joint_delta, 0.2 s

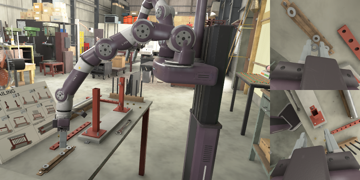R joints 55 19 13 114 27 45 -134, 300 -409 393, 18 29 -94, 85 -53 0, 50. L joints 3 83 23 40 -15 34 31, 545 243 62, 1 15 -99, 35 -93 -13, 23. Torso joints 883. Base. Camera 214 1034 527, 3 -97 -24, -100 -4 5

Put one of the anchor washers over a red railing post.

L485483497533552497291477
